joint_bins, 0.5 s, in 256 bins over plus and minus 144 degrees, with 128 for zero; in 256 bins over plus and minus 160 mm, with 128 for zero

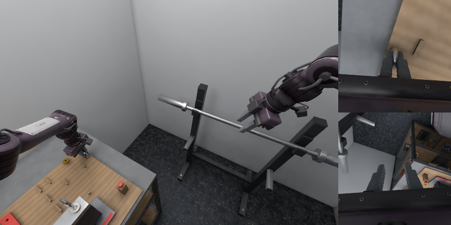R joints 120 77 -109 113 -75 18 48, 469 -296 357, 21 32 -92, -97 19 -16, 37. L joints 76 33 -121 37 -55 21 -6, 578 418 45, 0 0 -100, -94 34 0, 8. Torso joints 836. Base. Camera 138 -6 760, 71 -5 -70, -7 -100 0

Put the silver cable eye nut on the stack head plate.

128 128 128 128 128 128 128 85 134 136 134 144 121 121 137 0 128 128 128 128
